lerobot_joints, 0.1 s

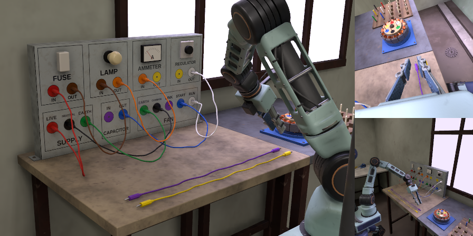R joints -46 30 -72 117 -21 38 86, 426 -285 92, 0 -70 -71, -100 0 0, 24. Torso joints 220. Base. Camera -421 831 504, 74 -62 -28, -64 -77 2
{"j1.pos": -45.8, "j2.pos": 29.8, "j3.pos": -72.2, "j4.pos": 116.8, "j5.pos": -21.4, "j6.pos": 38.0, "j7.pos": 85.7, "grip.pos": 17, "t1.pos": 219.9, "forward.pos": 0.0, "left.pos": 0.0, "turn_left.pos": 0.0}

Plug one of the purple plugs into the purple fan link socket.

{"j1.pos": -43.3, "j2.pos": 32.9, "j3.pos": -69.5, "j4.pos": 117.9, "j5.pos": -19.8, "j6.pos": 35.0, "j7.pos": 86.9, "grip.pos": 17, "t1.pos": 219.8, "forward.pos": 0.1, "left.pos": 0.0, "turn_left.pos": 0.0}
